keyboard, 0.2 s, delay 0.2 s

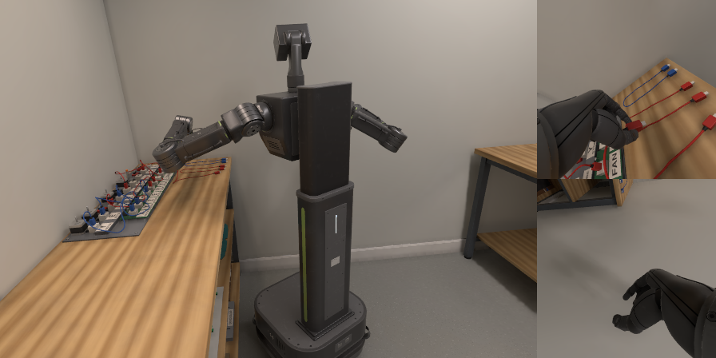R 342 389 1758, 14 68 72, -95 -12 30, 17, tips 13 19 104, 13 60 105, 5 36 62, -8 34 55, -18 33 50. L -400 409 1489, -1 100 9, 25 9 -96, 4, tips 14 -28 104, 13 -52 105, 5 -37 56, -8 -35 50, -18 -34 46. Base. Camera 526, -2 36 93, 100 6 0

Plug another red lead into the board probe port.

R> x1 L> a24 r10 w7 k2 e1 j8 x4 thumb 0 -2 -1 index 1 3 -1 ring 0 0 -1
